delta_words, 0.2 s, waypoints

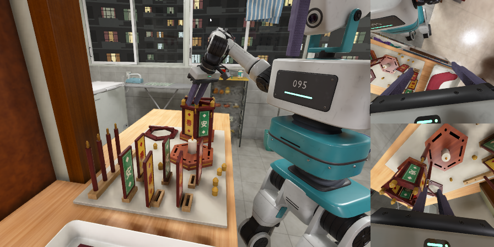R 35 192 811, -30 86 40, -80 0 -60, 31. L 230 -13 323, 0 100 0, 30 0 -95, 128. Base. Camera 442, 0 34 94, 100 -1 0

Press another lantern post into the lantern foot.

R left 40 up 11 near 27 ccw 4 open 8 L right 0 B500500500
